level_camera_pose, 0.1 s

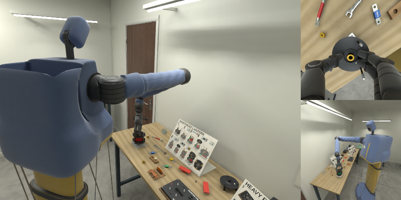R -81 797 1419, 1 100 1, -22 1 -98, 39, tips 0 -33 177, 15 29 178, -15 29 178. Base. Camera 1780, 1 32 95, 100 -3 0
R480699605501600501478501402039t500500500i500500500m500500500 B500500500

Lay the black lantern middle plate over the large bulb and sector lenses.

R480699605501600501478501402041i500503501m500502501
